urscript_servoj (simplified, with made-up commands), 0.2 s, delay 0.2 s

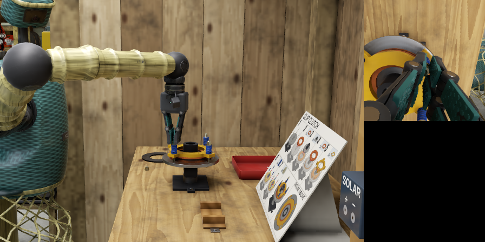R joints 127 52 64 112 -68 -87 150, 661 -237 175, 0 0 -100, -100 10 0, 8. Torso joints 498. Base. Camera 881 -1688 512, -13 97 -19, 99 14 1
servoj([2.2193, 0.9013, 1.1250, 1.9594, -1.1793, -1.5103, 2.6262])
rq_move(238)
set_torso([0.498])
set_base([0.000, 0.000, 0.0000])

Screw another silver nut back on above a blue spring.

servoj([2.2467, 0.8924, 1.0877, 1.9597, -1.1675, -1.4887, 2.9676])
rq_move(203)
set_base([0.000, 0.000, -0.0002])
